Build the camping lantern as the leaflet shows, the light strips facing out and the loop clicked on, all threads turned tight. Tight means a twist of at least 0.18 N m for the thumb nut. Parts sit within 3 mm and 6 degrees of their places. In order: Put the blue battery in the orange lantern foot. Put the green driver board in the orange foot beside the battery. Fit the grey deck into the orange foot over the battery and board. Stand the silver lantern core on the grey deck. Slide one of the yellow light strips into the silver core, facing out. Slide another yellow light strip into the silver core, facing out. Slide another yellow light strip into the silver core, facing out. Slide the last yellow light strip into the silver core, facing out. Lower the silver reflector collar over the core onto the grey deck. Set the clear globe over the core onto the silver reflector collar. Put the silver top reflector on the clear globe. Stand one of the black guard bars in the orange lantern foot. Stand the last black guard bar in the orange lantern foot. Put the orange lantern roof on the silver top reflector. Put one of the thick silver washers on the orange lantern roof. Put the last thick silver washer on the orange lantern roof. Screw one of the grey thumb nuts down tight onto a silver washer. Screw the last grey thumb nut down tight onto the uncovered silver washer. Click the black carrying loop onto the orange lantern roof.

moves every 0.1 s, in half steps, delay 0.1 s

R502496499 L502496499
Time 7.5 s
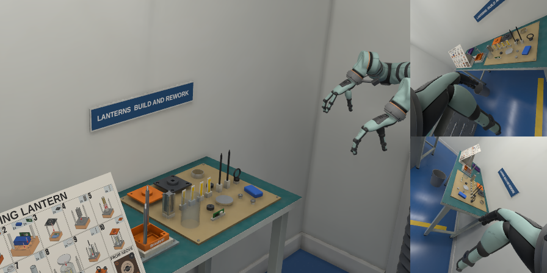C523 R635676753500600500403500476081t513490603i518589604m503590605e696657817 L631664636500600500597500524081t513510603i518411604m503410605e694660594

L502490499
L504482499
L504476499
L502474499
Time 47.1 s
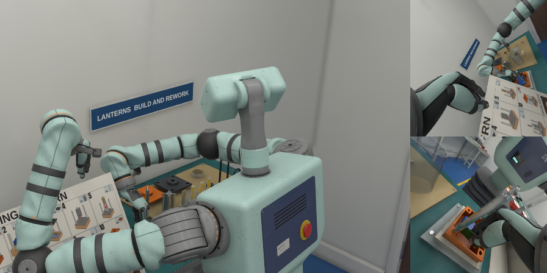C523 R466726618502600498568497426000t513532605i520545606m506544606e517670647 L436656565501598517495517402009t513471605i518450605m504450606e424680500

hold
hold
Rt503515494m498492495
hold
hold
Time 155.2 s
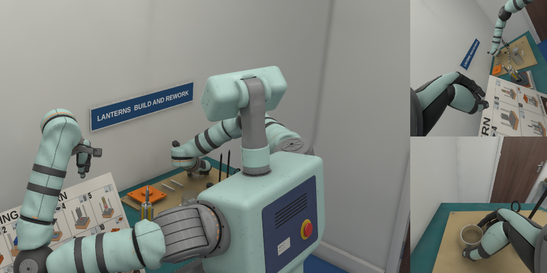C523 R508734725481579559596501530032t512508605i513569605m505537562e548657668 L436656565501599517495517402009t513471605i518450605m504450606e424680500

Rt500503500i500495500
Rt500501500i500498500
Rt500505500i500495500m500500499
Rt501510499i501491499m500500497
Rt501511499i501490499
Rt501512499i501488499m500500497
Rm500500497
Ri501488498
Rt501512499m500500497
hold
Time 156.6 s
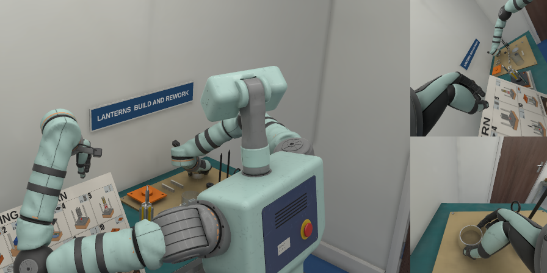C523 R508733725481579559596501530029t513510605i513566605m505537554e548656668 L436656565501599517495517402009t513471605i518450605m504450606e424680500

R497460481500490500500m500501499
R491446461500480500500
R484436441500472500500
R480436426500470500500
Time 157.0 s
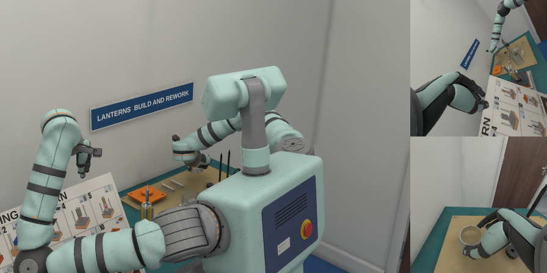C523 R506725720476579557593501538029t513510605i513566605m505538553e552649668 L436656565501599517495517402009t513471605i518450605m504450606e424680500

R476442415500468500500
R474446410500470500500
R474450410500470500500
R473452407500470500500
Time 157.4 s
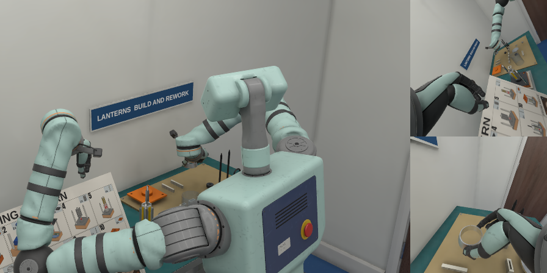C523 R500711700462579549580501560030t513510605i513566605m505538553e557635667 L436656565501599517495517402009t513471605i518450605m504450606e424680500

R473456406500470500500
R471458405501472498500
R471460405501472498500
R471462405498470499500
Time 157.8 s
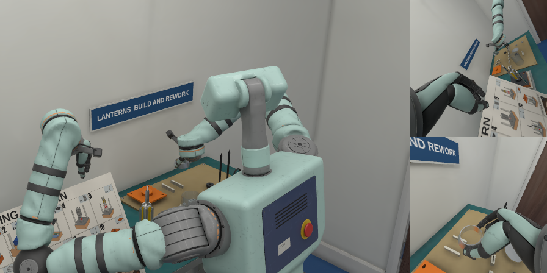C523 R494703682454578541566500575030t513510605i513566605m505538553e556629664 L436656565501599517495517402009t513471605i518450605m504450606e424680500

R470464402498470499500
R470468402500470500500
R472470403500470500500
R473472401498470499500
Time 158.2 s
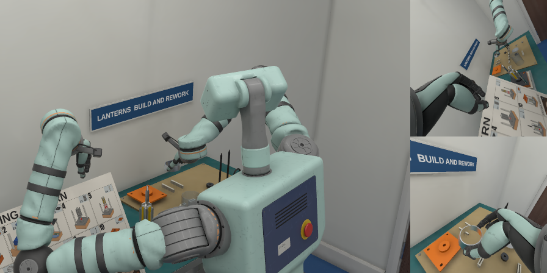C523 R487696660446579530548500588030t513510605i513566605m505538553e550622660 L436656565501599517495517402009t513471605i518450605m504450606e424680500

R471474400498470499500
R471478400499468502500
R471484400499466502500
R472494403500466500500e448482458
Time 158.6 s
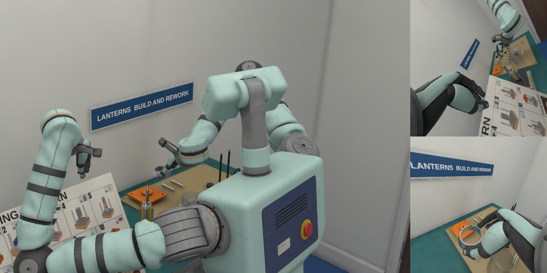C523 R480690635440578515523500597030t513510605i513566605m505538553e538617652 L436656565501599517495517402009t513471605i518450605m504450606e424680500

R474504410500468500500e447490457
R476518424498470499500e451506463
R482532442498476499500e455506468
R490536467497486501500e463510471
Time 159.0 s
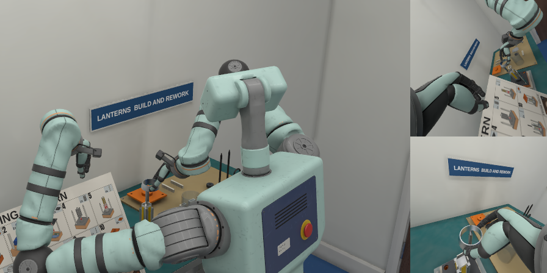C523 R474693617439579501500499600030t513510605i513566605m505538553e526616642 L436656565501599517495517402009t513471605i518450605m504450606e424680500

R496530485e473510482
R500520496500498500500e482506486
R503510499e491502492
R504502502e497500497
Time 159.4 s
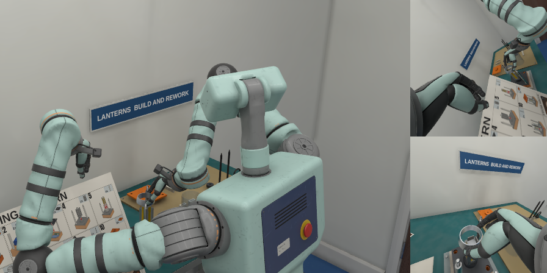C523 R472700613438579498496500600030t513510605i513566605m505538553e522617638 L436656565501599517495517402009t513471605i518450605m504450606e424680500

R504498502
hold
hold
hold
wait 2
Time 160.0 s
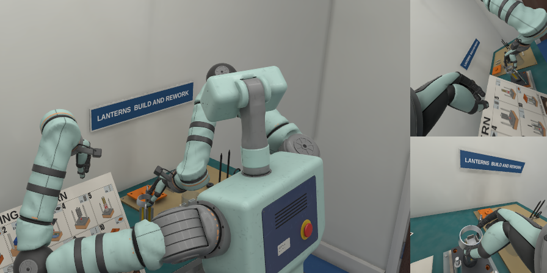C523 R472700613438579498496500600030t513510605i513566605m505538553e521616638 L436656565501598517495517402009t513471605i518450605m504450606e424680500

hold
hold
R504498502
Rt500513499
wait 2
R505500504
R506502507497502501500
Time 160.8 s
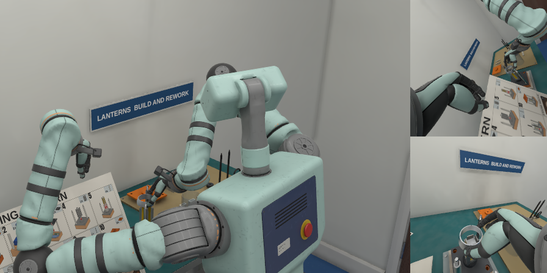C523 R472700613438579498496500600029t512510605i513566605m505538553e522617638 L436656565501598517495517402009t513471605i518450605m504450606e424680500

R505502504
R504502502
hold
hold
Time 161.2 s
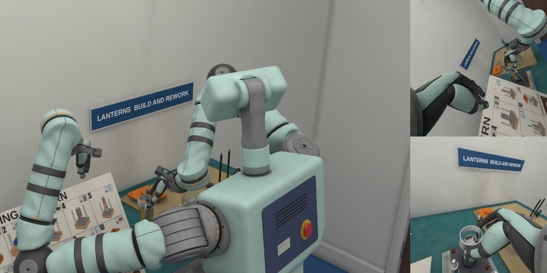C523 R473701614438579497497501600029t512510605i513566605m505538553e522617639 L436656565501598517495517402009t513471605i518450605m504450606e424680500

R503498499
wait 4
R504500500500498500500
R504504500
R503516499
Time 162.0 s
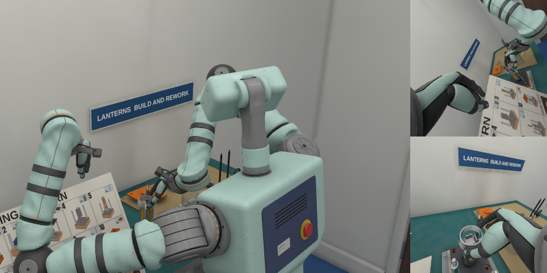C523 R473702614438579497496501600029t512510605i513566605m505538553e521618639 L436656565501598517495517402009t513471605i518450605m504450606e424680500

R502528501
R502534501
R503538499
R503538499
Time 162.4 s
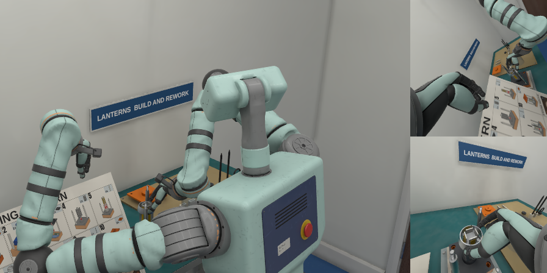C523 R473709614438579497496501600029t512510605i513566605m505538553e517624638 L436656565501599517495517402009t513471605i518450605m504450606e424680500

R504538502e477518483
R504540502e472510468
R503538499e472508468
R503530499e478508475
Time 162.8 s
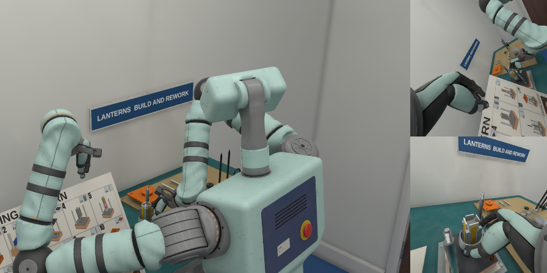C523 R473719614438579496496501600029t512510605i513566605m505538553e511627632 L436657565501599517495517402009t513471605i518450605m504450606e424680500

R504524500e482512481
R504520500e487510486
R502512501e490506487
R502506501e497502497
